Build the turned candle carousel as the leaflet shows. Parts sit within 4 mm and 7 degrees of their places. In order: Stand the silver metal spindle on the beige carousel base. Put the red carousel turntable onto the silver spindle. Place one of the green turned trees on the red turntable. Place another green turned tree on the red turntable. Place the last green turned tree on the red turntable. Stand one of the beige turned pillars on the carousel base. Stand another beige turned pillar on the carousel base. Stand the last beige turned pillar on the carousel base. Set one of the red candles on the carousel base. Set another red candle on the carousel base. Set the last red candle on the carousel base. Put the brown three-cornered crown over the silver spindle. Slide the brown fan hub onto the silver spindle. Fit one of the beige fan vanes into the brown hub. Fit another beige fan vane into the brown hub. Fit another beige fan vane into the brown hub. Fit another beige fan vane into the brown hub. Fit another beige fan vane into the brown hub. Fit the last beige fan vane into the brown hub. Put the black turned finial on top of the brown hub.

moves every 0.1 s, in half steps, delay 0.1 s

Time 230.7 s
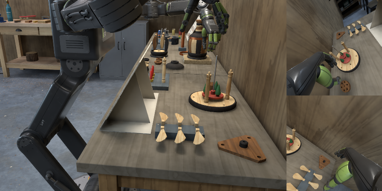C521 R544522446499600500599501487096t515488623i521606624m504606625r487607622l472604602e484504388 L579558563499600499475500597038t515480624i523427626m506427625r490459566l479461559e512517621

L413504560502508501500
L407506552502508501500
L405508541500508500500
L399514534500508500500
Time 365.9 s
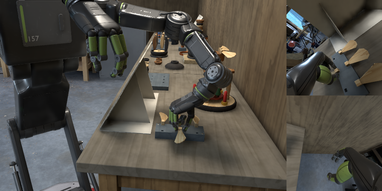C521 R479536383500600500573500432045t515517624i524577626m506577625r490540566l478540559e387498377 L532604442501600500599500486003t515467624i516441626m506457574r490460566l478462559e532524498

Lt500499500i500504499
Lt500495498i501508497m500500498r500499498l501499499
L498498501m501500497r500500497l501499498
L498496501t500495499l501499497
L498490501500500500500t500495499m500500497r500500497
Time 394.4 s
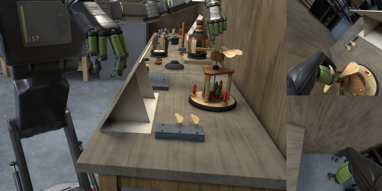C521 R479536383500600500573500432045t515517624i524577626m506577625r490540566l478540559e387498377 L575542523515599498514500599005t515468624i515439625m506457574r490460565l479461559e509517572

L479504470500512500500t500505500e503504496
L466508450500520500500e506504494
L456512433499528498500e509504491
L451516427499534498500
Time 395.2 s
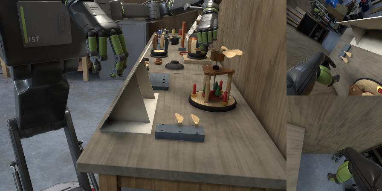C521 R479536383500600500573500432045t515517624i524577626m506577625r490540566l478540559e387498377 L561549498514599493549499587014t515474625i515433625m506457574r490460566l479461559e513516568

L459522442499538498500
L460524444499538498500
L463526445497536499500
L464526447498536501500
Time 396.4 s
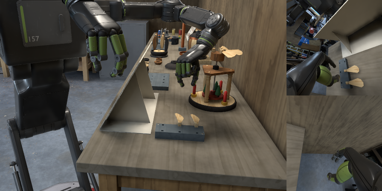C521 R479536383500600500573500432045t515517624i524577626m506577625r490540566l478540559e387498377 L539572463504598483598500521014t515474625i515433625m506457574r490460566l479461559e530513540

L475574463497536499500
L481570474497532499500
L486568483500526500500
L491554491500518500500
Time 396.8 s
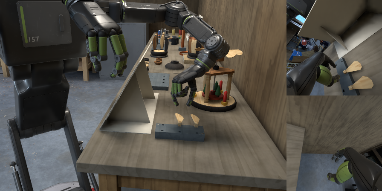C521 R479536383500600500573500432045t515517624i524577626m506577625r490540566l478540559e387498377 L535589455499598481600500495014t515474625i515433625m506457574r490460566l479461559e534516526

L495538498499512498500
L498518501499506498500
L498504501
hold
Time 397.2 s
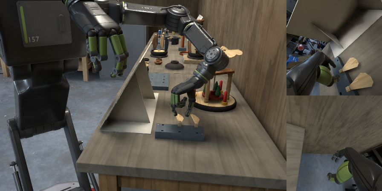C521 R479536383500600500573500432045t515517624i524577626m506577625r490540566l478540559e387498377 L534596454498598481599500487014t515474625i515433625m506457574r490460566l479461559e534520521

hold
hold
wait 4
L495512503500502500500
L494526506
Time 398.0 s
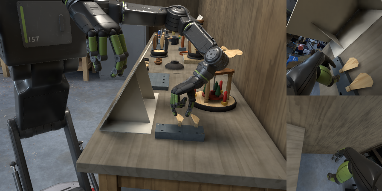C521 R479536383500600500573500432045t515517624i524577626m506577625r490540566l478540559e387498377 L534596454498598481599500487014t515474625i515433625m506457574r490460566l479461559e534520521

L496530505
L496524502
L496518500
L496512500
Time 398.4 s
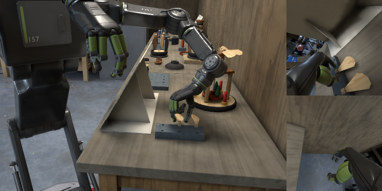C521 R479536383500600500573500432045t515517624i524577626m506577625r490540566l478540559e387498377 L534603455497598481599500487014t515474625i515433625m506457574r490460566l479461559e534522519

L498504501
Le501494493
hold
hold
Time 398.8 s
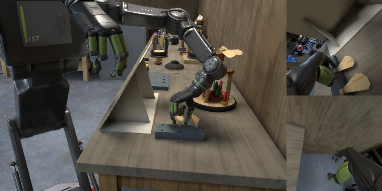C521 R479536383500600500573500432045t515517624i524577626m506577625r490540566l478540559e387498377 L534604455497598481599500487014t515474625i515433625m506457574r490460566l479461559e534522518

Lt500494500i500505500
hold
Lt500494500i500505500
Lt500495500i500505500
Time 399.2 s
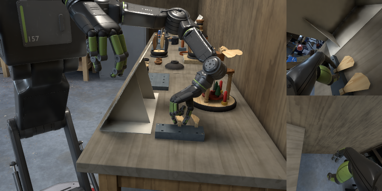C521 R479536383500600500573500432045t515517624i524577626m506577625r490540566l478540559e387498377 L534604455498598481599500487007t515469625i516437626m506457574r490460566l479461559e534522518

Lt500495500i500505500
Lt500495500i501506500
Lt500497500i500501500
Lt500496498i501505498m500500499r500499499
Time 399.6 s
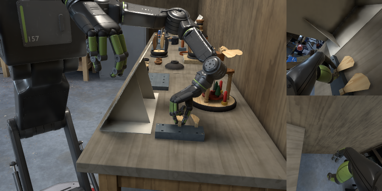C521 R479536383500600500573500432045t515517624i524577626m506577625r490540566l478540559e387498377 L534604455497598481599500487001t515465625i516441626m506457574r490460566l479461559e534522518

Lt500495497i501507497m500500497r500500497l500500497
L498490501t500493498i501509498l501500497
L497482499i501508498m500500497r500500497
L497474499m500500497r500500497l501499498
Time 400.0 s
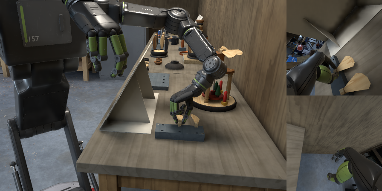C521 R479536383500600500573500432045t515517624i524577626m506577625r490540566l478540559e387498377 L534603455497598481599500487001t515465624i516442626m506457571r490460564l479461557e534522519

L496468502t501493498m500500497r500500497l500500498
L496466502
L497468499m500500497r500499498l500499498
L497480499
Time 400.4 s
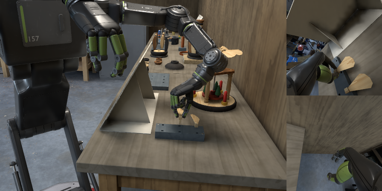C521 R479536383500600500573500432045t515517624i524577626m506577625r490540566l478540559e387498377 L534597455498598481599500487001t515465625i516442626m507456568r490460561l479460555e534520521

hold
L496496502
hold
hold
L498480501500492500500
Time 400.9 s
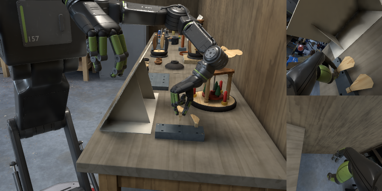C521 R479536383500600500573500432045t515517624i524577626m506577625r490540566l478540559e387498377 L534595455498598481599500487001t515465625i516442626m507456566r490459560l479459553e534519521

L499462503500484500500
L501446506500474500500
L504440511500468500500
L506440515500464500500
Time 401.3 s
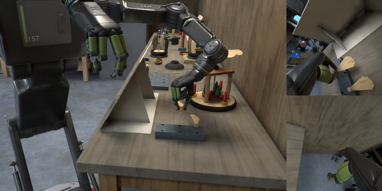C521 R479536383500600500573500432045t515517624i524577626m506577625r490540566l478540559e387498377 L534589456500598481600500498001t515465625i516442626m507456566r490459560l479459553e534517526

L508446519500464500500
L511450519500464500500
L512454523500464500500
L513458525500464500500
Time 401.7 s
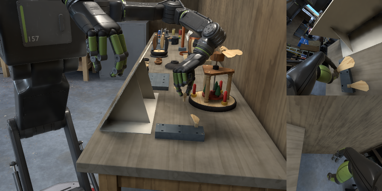C521 R479536383500600500573500432045t515517624i524577626m506577625r490540566l478540559e387498377 L537577460505598482597500525001t515465625i516442626m507456566r490459560l479459553e531514538

L513460525501464502500
L513462525501464502500
L514466526500464500500
L514468526500464500500
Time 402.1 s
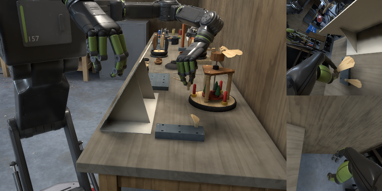C521 R479536383500600500573500432045t515517624i524577626m506577625r490540566l478540559e387498377 L541569465509598484586500551001t515465625i516442626m507456566r490459560l479459553e527513549

L515468528500464500500
L517472527502464499500
L517472527500464500500e477508533
L517474527500464500500e476510531
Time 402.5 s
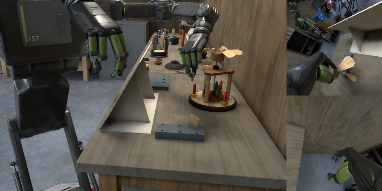C521 R479536383500600500573500432045t515517624i524577626m506577625r490540566l478540559e387498377 L545562471513598487569500573001t515465625i516442626m507456566r490459560l479459553e521513557

L516474530500464500500e475510530
L518474529500464500500e474508528
L518478529500464500500
L518478529502464499500
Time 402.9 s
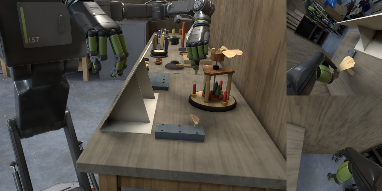C521 R479536383500600500573500432045t515517624i524577626m506577625r490540566l478540559e387498377 L549557477516598491547500588001t515465625i516442626m507456566r490459560l479459553e516515564

L518480529502464499500
L518480529500464500500
L519480531500464500500
L520480532500464500500
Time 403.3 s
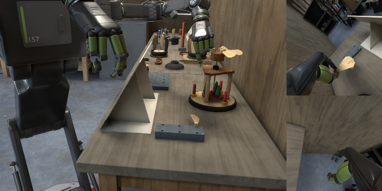C521 R479536383500600500573500432045t515517624i524577626m506577625r490540566l478540559e387498377 L554553484517598496521500598001t515465625i516442626m507456566r490459560l479459553e511516570

L520482532500464500500
L520482532502464499500e484510513
L520482532502464499500e486508512
L522482531500464500500
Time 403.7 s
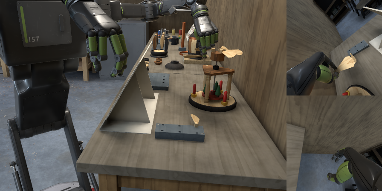C521 R479536383500600500573500432045t515517624i524577626m506577625r490540566l478540559e387498377 L559550491518598501493500600001t515465625i516442626m507456566r490459560l479459553e507517573

L523484533500464500500
L524482535500464500500
L522482536500466500500
L524484539502464499500
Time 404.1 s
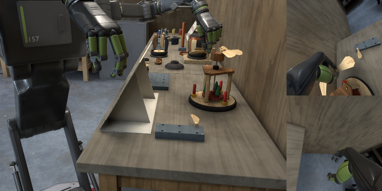C521 R479536383500600500573500432045t515517624i524577626m506577625r490540566l478540559e387498377 L565546498516599506466500594001t515465625i516442626m507456566r490459560l479459553e505517575

L527484540502464499500
L528484542500464500500
L529484544499464498500e496504502
L532484546500464500500
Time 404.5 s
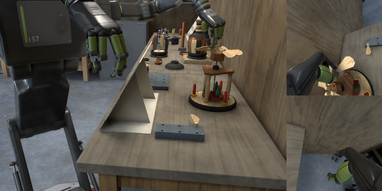C521 R479536383500600500573500432045t515517624i524577626m506577625r490540566l478540559e387498377 L571543507514599510442500582001t515465625i516442626m507456566r490459560l479459553e503516577

L532484546500466500500
L527488540502472499500
L520494532502480499500
L510508518
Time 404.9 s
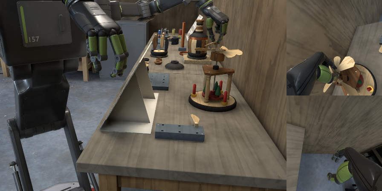C521 R479536383500600500573500432045t515517624i524577626m506577625r490540566l478540559e387498377 L578541517511599513424500565001t515465625i516442626m507456566r490459560l479459553e503516577

L501522506500496500500
L496518502
hold
hold
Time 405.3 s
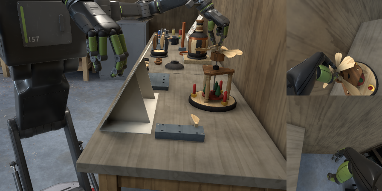C521 R479536383500600500573500432045t515517624i524577626m506577625r490540566l478540559e387498377 L580544520510599514420500561001t515465625i516442626m507456566r490459560l479459553e502516578

L497496499
hold
Lt502493498i501506498r500499499
L497496499
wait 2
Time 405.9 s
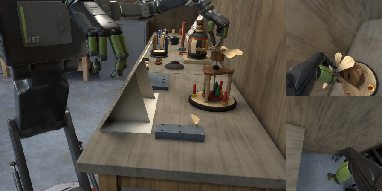C521 R479536383500600500573500432045t515517624i524577626m506577625r490540566l478540559e387498377 L580544519510599514421500561001t516465625i516442626m507456566r490459559l479459553e502516578

hold
hold
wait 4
L496500502498504501500
L496504502497508504500
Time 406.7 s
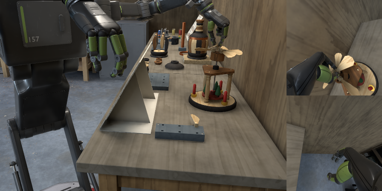C521 R479536383500600500573500432045t515517624i524577626m506577625r490540566l478540559e387498377 L580544519510599514421500561001t516465625i516442626m507456566r490458559l479459553e502516578

L496506502
L496508500
L496508502
L498506501
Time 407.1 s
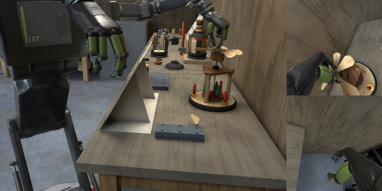C521 R479536383500600500573500432045t515517624i524577626m506577625r490540566l478540559e387498377 L579547519509599512423499564001t516465625i516442626m507456566r490458559l479459553e501516578

L498506501
L497506499
hold
hold
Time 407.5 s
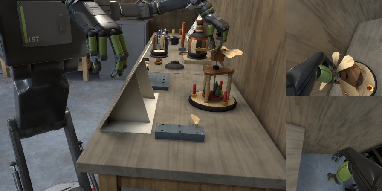C521 R479536383500600500573500432045t515517624i524577626m506577625r490540566l478540559e387498377 L580548519509599512423499564001t516465625i516442626m507456566r490458559l479459553e501516578

hold
L496502502
L496506502
L496508502
L497506499
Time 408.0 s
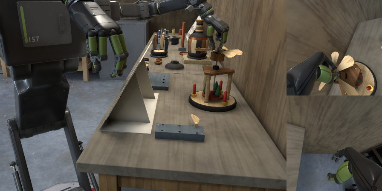C521 R479536383500600500573500432045t515517624i524577626m506577625r490540566l478540559e387498377 L579550519509599512423499564001t516465625i516442626m507456566r490458559l479459553e501516578

L497502499
hold
Lt500493498i501507498
hold
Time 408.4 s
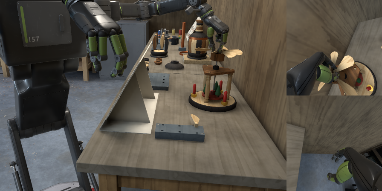C521 R479536383500600500573500432045t515517624i524577626m506577625r490540566l478540559e387498377 L580551519509599512423499564001t516465625i516442626m507456566r490458559l479459553e501516578

Lt500495499i501505499
L496498502t500498500i500502500
Lt501501500i500499500
Lt501503500i500497500
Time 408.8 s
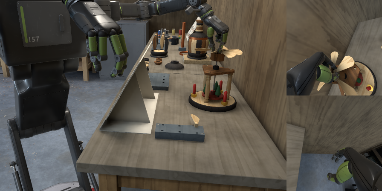C521 R479536383500600500573500432045t515517624i524577626m506577625r490540566l478540559e387498377 L580551519509599512423499563001t516465625i516441626m507456566r490458559l479459553e501516578

L496496502t501503499i500497499
hold
Lt499501500m500500501r500500501l500500501
Lm500500502r500500502
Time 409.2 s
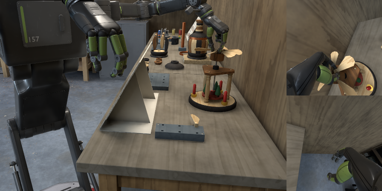C521 R479536383500600500573500432045t515517624i524577626m506577625r490540566l478540559e387498377 L579551520509599512423499564005t517468624i516438625m507456566r490458559l479459553e501516579

Ll500500502
Lm500500502
L497496499r500501501l500501501
L494492497
L493486495
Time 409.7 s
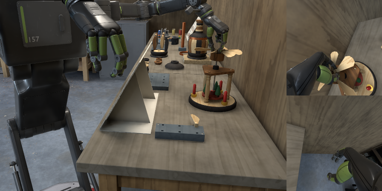C521 R479536383500600500573500432045t515517624i524577626m506577625r490540566l478540559e387498377 L579551520509599512423499563006t516468625i516438625m507456569r490459561l478459555e501516579

L496476493m500500502r500500502l501500501e510506492
L501468490r500500502l500500502
L506464490m500501503
L507464492m500500502r500500502l500500502
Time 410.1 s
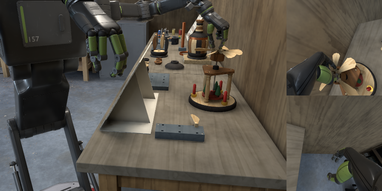C521 R479536383500600500573500432045t515517624i524577626m506577625r490540566l478540559e387498377 L579546518509599512423499563006t516468625i516438625m507457570r490459563l479460556e502516577

L503474494m500500502r500500502
Lt499500500m499500502
Lm499500502r500500501l500501501
Li500501500
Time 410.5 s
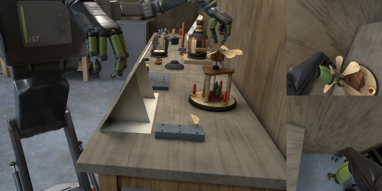C521 R479536383500600500573500432045t515517624i524577626m506577625r490540566l478540559e387498377 L581542516509599512423499563006t515468625i516438625m506457573r490459565l478460558e505516575

hold
Lr500500501l501500501
L494494494t500505500i499495500
L489486483500498500500i499494500
L478486464498494501500t500505500
L467494440498490501500
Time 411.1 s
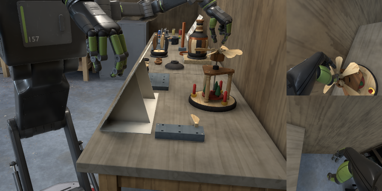C521 R479536383500600500573500432045t515517624i524577626m506577625r490540566l478540559e387498377 L580541515509599512422499563010t515472625i515435625m506457574r490459566l479461560e505515575

L460508426498488501500
L455520418496484502500
L455530418495482503500
L456538419495480503500
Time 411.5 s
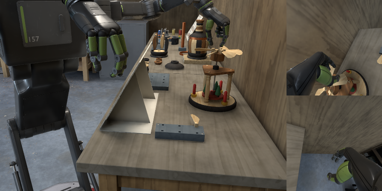C521 R479536383500600500573500432045t515517624i524577626m506577625r490540566l478540559e387498377 L572543500506599511417499555014t515474625i515433625m506457574r490459566l479461560e510514571

L457546421495480503500
L460552426494480501500
L462562430494478501500
L464568435494478501500
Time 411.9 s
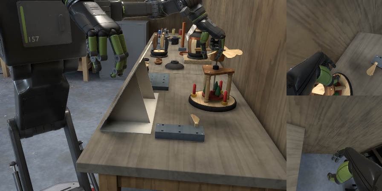C521 R479536383500600500573500432045t515517624i524577626m506577625r490540566l478540559e387498377 L564553482503600508410500543014t515474625i515433625m506457574r490459566l479461560e517513563

L468574442494480501500
L470580450494480501500
L475586459496480500500
L480592468496482500500
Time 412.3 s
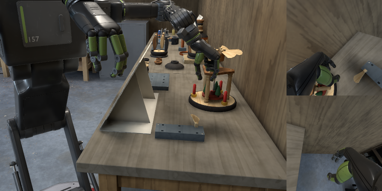C521 R479536383500600500573500432045t515517624i524577626m506577625r490540566l478540559e387498377 L557570469501600504404500528014t515474625i515433625m506457574r490459566l479461560e525514551

L486586478496484500500e520516457
L491574487496488500500e514512463
L496556493497492499500
L495546498497494499500
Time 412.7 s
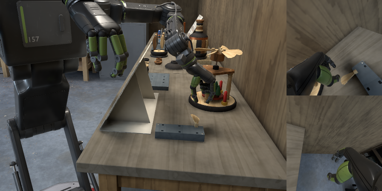C521 R479536383500600500573500432045t515517624i524577626m506577625r490540566l478540559e387498377 L554589463500600501401500516014t515474625i515433625m506457574r490459566l479461560e530518541

L496528500
L498510501500498500500
L498498501
hold
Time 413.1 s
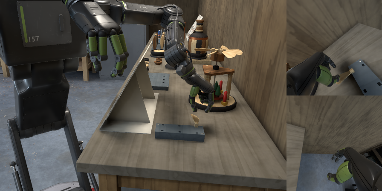C521 R479536383500600500573500432045t515517624i524577626m506577625r490540566l478540559e387498377 L554596463500600500401500513014t515474625i515433625m506457574r490459566l479461560e530520539

hold
hold
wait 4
L489504483
L478512469
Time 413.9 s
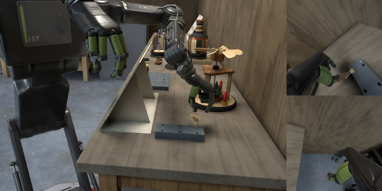C521 R479536383500600500573500432045t515517624i524577626m506577625r490540566l478540559e387498377 L554596463500600500401500513014t515474625i515433625m506457574r490459566l479461560e530520539

L472514458
L471514456
L478518469
L489520488
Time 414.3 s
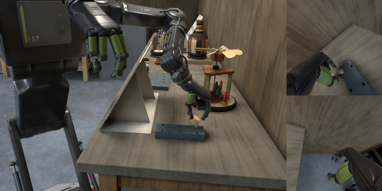C521 R479536383500600500573500432045t515517624i524577626m506577625r490540566l478540559e387498377 L549600454500600500401500513014t515474625i515433625m506457574r490459566l479461560e532523530

L495518498
L497514499
hold
L498500501
